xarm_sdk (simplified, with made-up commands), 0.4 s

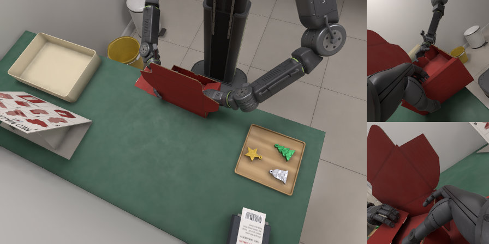R 394 -80 59, 14 98 -17, 99 -14 3, 81, tips 24 -23 98, 19 56 107, 3 108 101, -11 104 95, -26 96 80. L 398 112 49, -1 -25 -97, 3 97 -25, 53, tips 13 -7 104, 18 -72 105, 3 -72 105, -10 -73 102, -23 -74 92. Base. Camera 778 244 869, -29 -22 -93, -40 91 -9
right.set_servo_cartesian([393.7, -80.0, 59.4, 170.9, -80.2, 91.1])
right.set_gripper_position(850)
right.move_thumb(24.2, -22.6, 97.8)
right.move_index(18.5, 55.5, 106.6)
right.move_middle(3.3, 108.1, 100.7)
right.move_ring(-11.3, 103.7, 95.2)
right.move_little(-26.3, 96.3, 79.6)
left.set_servo_cartesian([397.8, 111.6, 48.7, -165.5, 0.1, 177.9])
left.set_gripper_position(561)
left.move_thumb(12.6, -6.5, 104.4)
left.move_index(17.8, -72.1, 105.1)
left.move_middle(3.3, -72.4, 105.1)
left.move_ring(-10.3, -72.9, 102.2)
left.move_little(-22.8, -74.4, 91.9)
base.move(0.0, 0.0, 0.0)

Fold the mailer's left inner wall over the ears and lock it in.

right.set_servo_cartesian([393.1, -79.4, 54.2, 170.4, -81.0, 91.8])
right.set_gripper_position(849)
right.move_thumb(16.8, -23.1, 97.8)
right.move_index(14.8, 55.5, 105.6)
right.move_middle(3.3, 108.0, 100.7)
right.move_ring(-10.9, 103.2, 96.7)
right.move_little(-27.3, 95.3, 79.6)
left.set_servo_cartesian([398.9, 112.2, 47.6, -165.7, 0.0, 178.0])
left.set_gripper_position(539)
left.move_thumb(12.7, -6.4, 104.4)
left.move_index(17.9, -71.0, 105.3)
left.move_middle(3.3, -69.9, 105.1)
left.move_ring(-10.3, -72.8, 102.2)
left.move_little(-23.0, -75.0, 91.8)
base.move(0.0, -0.1, 0.0)
